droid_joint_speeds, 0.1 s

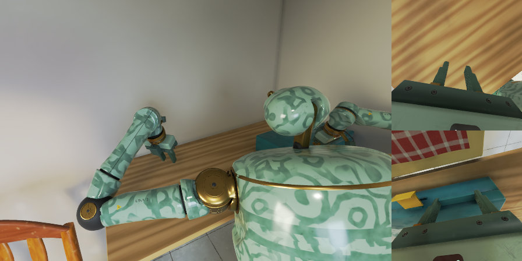R joints 132 71 -87 140 -116 102 12, 473 -242 82, 32 14 -94, -43 90 -1, 80. L joints 146 101 -79 132 159 -130 59, 398 395 153, 34 -16 -93, -42 -91 0, 38. Torso joints 87. Base. Camera -247 271 544, 92 1 -40, -2 -100 -8

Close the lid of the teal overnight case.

[0.05, -0.02, 0.03, -0.02, 0.04, 0.05, -0.02, 0.11, 0.00, 0.01, 0.00, 0.00, 0.00, 0.00, 0.00, 0.65, 0.000, 0.000, 0.000, 0.00]
